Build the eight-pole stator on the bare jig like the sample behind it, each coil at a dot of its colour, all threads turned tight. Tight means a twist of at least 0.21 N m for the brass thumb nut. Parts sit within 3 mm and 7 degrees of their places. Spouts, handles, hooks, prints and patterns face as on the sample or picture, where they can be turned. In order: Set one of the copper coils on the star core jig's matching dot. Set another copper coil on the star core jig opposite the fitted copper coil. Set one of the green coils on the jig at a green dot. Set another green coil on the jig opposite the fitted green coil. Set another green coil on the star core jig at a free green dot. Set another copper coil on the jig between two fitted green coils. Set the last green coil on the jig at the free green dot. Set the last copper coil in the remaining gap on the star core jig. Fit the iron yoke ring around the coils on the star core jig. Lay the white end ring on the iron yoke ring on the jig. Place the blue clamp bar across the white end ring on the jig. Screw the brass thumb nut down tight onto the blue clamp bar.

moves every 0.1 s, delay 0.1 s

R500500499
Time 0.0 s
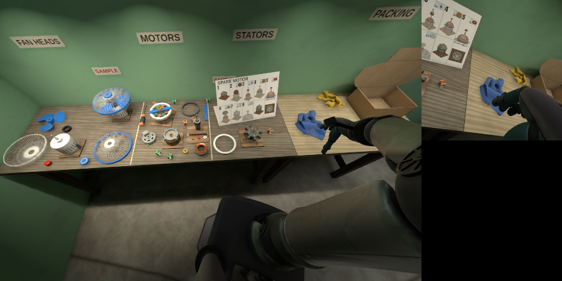C560 R608629325500600500534500594096t515488623i521606624m504606625r487607622l472604602e547529249

Rm500498500
Ri498500500m500481499r500489501l500498501
Ri496500500m500456485r500458494l502476507
Ri495500500m502445462r502437467l506446496
Rm502460457r503450448l507440468
R500499499i498500500m502483470l505462455
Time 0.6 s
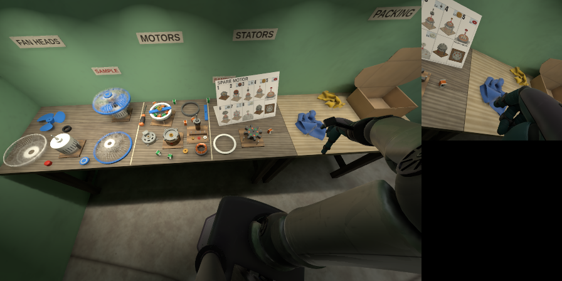C560 R608629325500600500534500594076t515488623i517605624m505552599r489549602l476561605e547529249

Rl501489465
Rm500499494l500500486
Rt500501500i500499500m500500495r500501495l500501494
R499500508500501500500t500512501i500489501
R497500522500504499500t500515501i500487501
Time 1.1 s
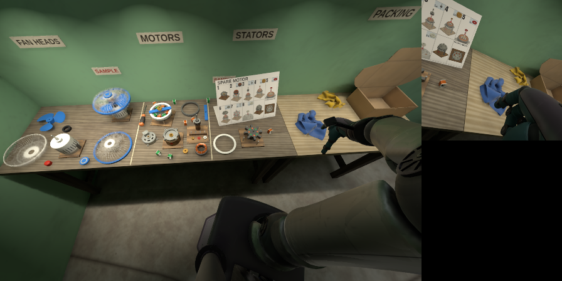C560 R608629325500600500534500594070t515489623i515604624m506543575r490540568l478538561e547529249

R494500540500507499500t500515501i500485501
R492499554499509498500t500513500i500486500
R491499564499511497500t500514500i500487500
R490499568499512497500t500513500i500488500
R489501569500512497500t500506500i500497500
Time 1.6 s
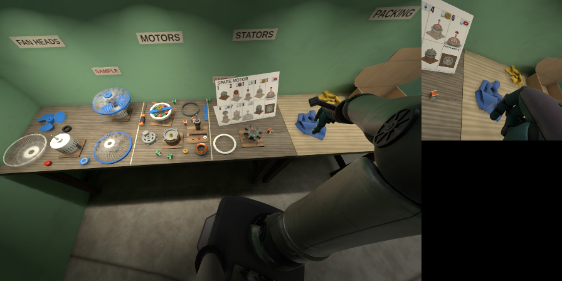C560 R606629344502600498545501590034t515513624i515580625m506544574r490540566l479539560e549530259

R489503569500512497500t500508499i500490499m500500499r500500499l500501499
R490511567499512497500t500502500i500496500m501500500
R491521564499512497500t500502500m500500501e472534568
R492534557499512497500t500507499i500493499m500500499
R492545549499512497500t501521495i502479495m500500497r500500497l501500498
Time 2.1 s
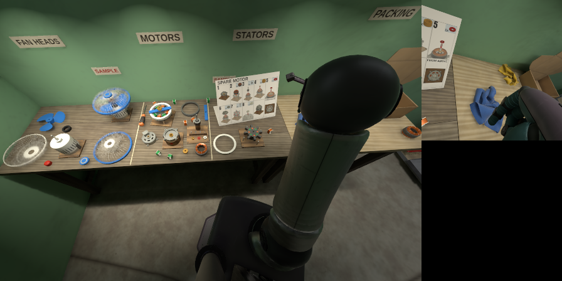C560 R602634373506600495559501580023t515520624i516572625m506543574r490540566l478540559e542539284

R494553540499512497500t500505499i500495499m500500499r499500500l501500500
R495559532499512498500t500493502i499509502m500500502r500500501l500500501
R497563524499512498500m500500502
R498566519499512498500
R499568514498512498500t500498500
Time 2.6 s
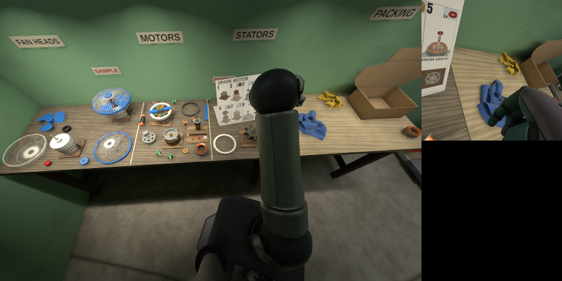C560 R600658388508599491573501569020t515522625i515572626m506543574r490540566l478540559e532559309

R499569510498512498500
R499569506498512498500
R500568504498512498500
R500561502499510498500
R500551501499508499500
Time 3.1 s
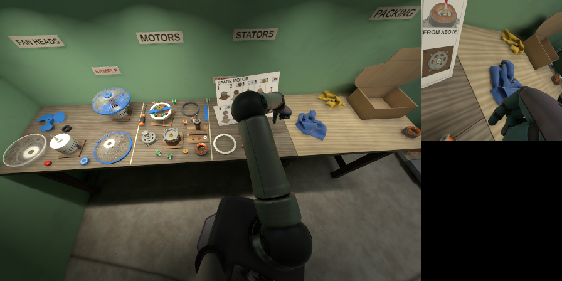C560 R600687393508599486584501555021t515522624i515572626m506543574r490540566l478540559e526586323

R500534500
R501518499
hold
hold
hold
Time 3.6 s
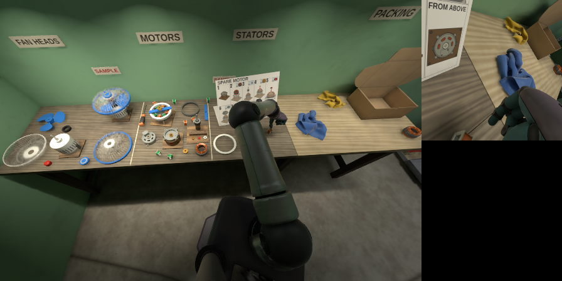C560 R600699393508599485587500550021t515522624i515572626m506543574r490540566l478540559e526599327

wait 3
R501498498
hold
hold
R500499498
hold
hold
R501501499
R500512498500501499500
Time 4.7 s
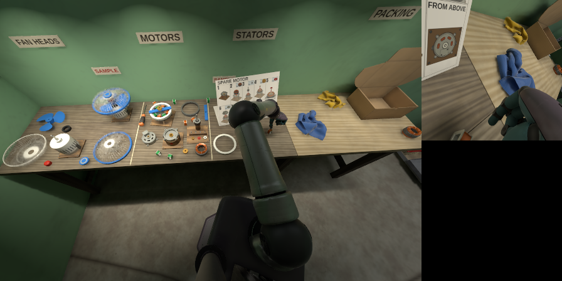C560 R600698392508599485587500550021t515522624i515572626m506543574r490540566l478540559e525598327

R500524498500502499500
R499532497
R500532498
R501527498500501500500
R501521498
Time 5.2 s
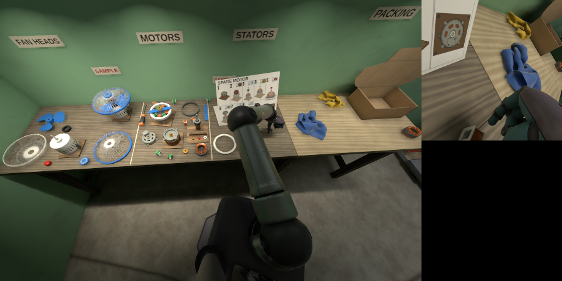C560 R600708392509598485587500549021t515522624i515572626m506543574r490540566l478540559e525606328

R500513499
hold
hold
hold
Rt500506500i500493500
Rt500502500i500496500
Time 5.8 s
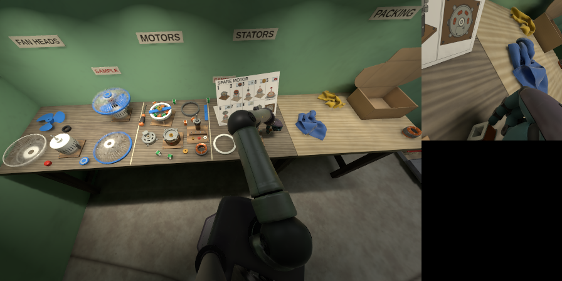C560 R599713392509598484588500548021t515522624i515572626m506543574r490540566l478540559e526611328

Rt500507499i500493499m500500499r500500499l501500499
Rt500504500i500493500m499500500r500500501l501500500
Ri500495500
Rt500499500i500499499m500500501r500500501
Rt500505499i501495498m500500499r500500499l500500499
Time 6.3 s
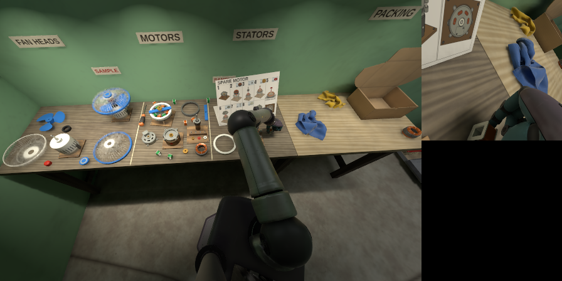C560 R599713392509598485588500548012t515527624i515565626m506543574r490540566l479540559e526611328

Rt501511497i502490497m500500497r500500497l500500497
R501498499t501513497i502489497
R501488499t501513497i501488497m500500497r500500497l500500497
R501478499501499501500m500500497r500500497
R500473498501492501500m500500497r500500497l501501498
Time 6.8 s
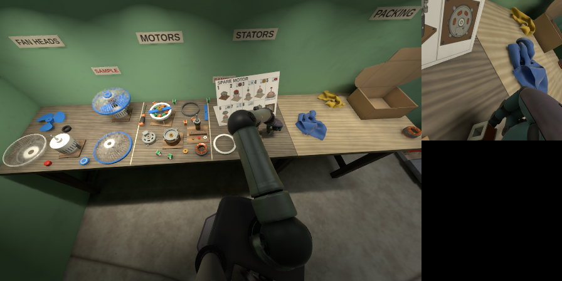C560 R600713392509598484588500548011t515528624i516564625m506543571r490540563l479540556e526610328

R500475497500485500500m500500497r500500497l501501498
R499478497500480500500
R499479498500478500500m500500497r500501497l500500498
R498480497500477500500
R498480496500476500500m500500497l500500498
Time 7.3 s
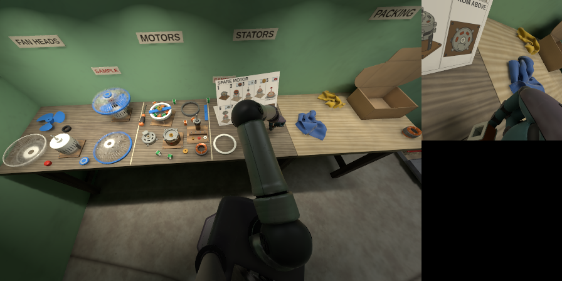C560 R599703392511598487576500565011t515528624i515564625m506544567r491540559l479541553e529596327

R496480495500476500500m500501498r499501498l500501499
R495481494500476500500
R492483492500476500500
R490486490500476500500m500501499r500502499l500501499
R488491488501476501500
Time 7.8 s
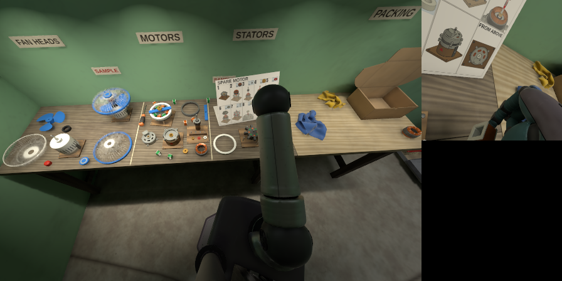C560 R597695390516598491549500587011t515528624i515564625m506544564r490542556l479541551e542579322

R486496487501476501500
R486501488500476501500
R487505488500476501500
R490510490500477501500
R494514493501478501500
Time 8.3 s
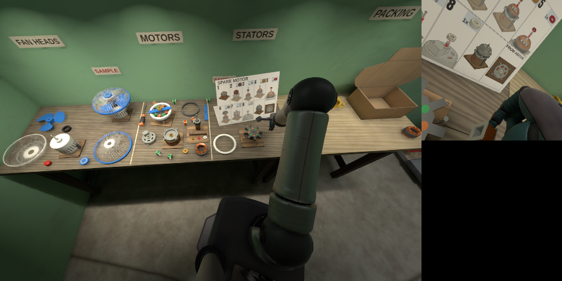C560 R592694386518598497516500599011t515528624i515564625m506545563r490543556l478542551e562569315

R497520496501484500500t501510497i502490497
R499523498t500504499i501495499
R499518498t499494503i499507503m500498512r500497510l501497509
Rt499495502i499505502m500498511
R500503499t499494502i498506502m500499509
